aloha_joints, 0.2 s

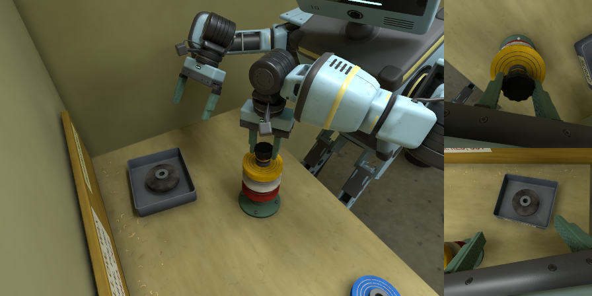R joints 114 37 -59 110 -114 99 53, 569 -159 230, 56 12 -82, 19 -98 -1, 110. L joints 138 21 -91 90 -72 96 100, 502 67 198, 1 0 -100, 50 -87 1, 44. Torso joints 386. Camera 864 425 675, -41 -61 -68, -81 58 -3
[2.415, 0.368, -1.591, 1.578, -1.252, 1.668, 1.743, 0.40, 1.994, 0.651, -1.024, 1.924, -1.985, 1.720, 0.926, 1.00, 0.386]

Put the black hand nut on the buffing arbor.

[2.384, 0.362, -1.549, 1.574, -1.281, 1.701, 1.258, 0.31, 1.995, 0.652, -1.023, 1.924, -1.984, 1.720, 0.925, 1.00, 0.386]
